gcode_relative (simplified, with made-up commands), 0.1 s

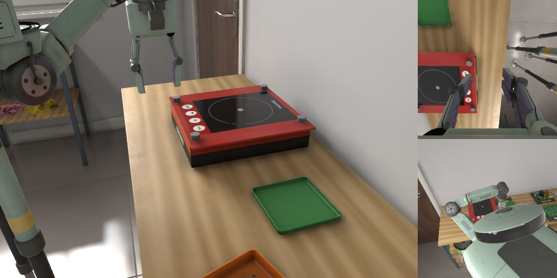R 397 -271 216, 0 0 -100, -87 50 0, 60. Base. Camera 15 -794 441, 61 62 -50, 70 -72 -3

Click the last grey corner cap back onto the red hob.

M2
